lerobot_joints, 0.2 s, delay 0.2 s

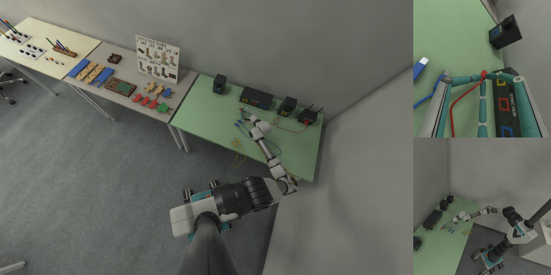R joints -8 44 1 102 39 -31 63, 627 -493 44, 86 8 -50, 34 -82 46, 9, tips 0 -8 199, 13 9 198, -7 6 199. Torso joints 397. Base. Camera 44 -26 1098, 38 -11 -92, -28 -96 0
{"j1.pos": -8.4, "j2.pos": 44.2, "j3.pos": 1.3, "j4.pos": 102.3, "j5.pos": 39.2, "j6.pos": -30.7, "j7.pos": 62.9, "grip.pos": 5, "thumb_x.pos": 0.0, "thumb_y.pos": -8.5, "thumb_z.pos": 198.7, "index_x.pos": 13.0, "index_y.pos": 8.5, "index_z.pos": 198.2, "middle_x.pos": -6.7, "middle_y.pos": 6.2, "middle_z.pos": 199.4, "t1.pos": 397.1, "forward.pos": 0.0, "left.pos": 0.0, "turn_left.pos": 0.0}

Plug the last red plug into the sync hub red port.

{"j1.pos": -8.6, "j2.pos": 44.6, "j3.pos": 2.0, "j4.pos": 103.4, "j5.pos": 39.2, "j6.pos": -31.5, "j7.pos": 63.5, "grip.pos": 0, "thumb_x.pos": 0.0, "thumb_y.pos": -4.8, "thumb_z.pos": 197.6, "index_x.pos": 12.9, "index_y.pos": 8.5, "index_z.pos": 198.2, "middle_x.pos": -2.0, "middle_y.pos": 1.3, "middle_z.pos": 197.5, "t1.pos": 397.1, "forward.pos": 0.1, "left.pos": 0.1, "turn_left.pos": 0.0}
